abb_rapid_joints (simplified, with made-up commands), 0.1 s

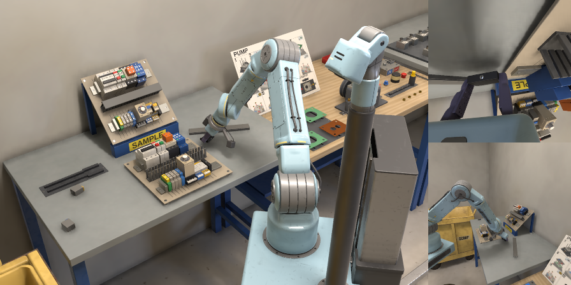R joints 80 45 27 109 33 8 -79, 403 -454 38, 52 -15 -84, 35 94 5, 47. Torso joints 529. Base. Camera 60 1122 1089, 16 -82 -55, -98 -18 -3
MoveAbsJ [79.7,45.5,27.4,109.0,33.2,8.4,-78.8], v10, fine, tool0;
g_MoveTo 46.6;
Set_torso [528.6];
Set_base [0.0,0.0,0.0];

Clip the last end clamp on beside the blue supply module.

MoveAbsJ [77.0,43.3,23.3,107.7,37.9,14.9,-80.2], v200, fine, tool0;
g_MoveTo 37.0;
Set_torso [527.2];
Set_base [-0.1,0.0,0.0];
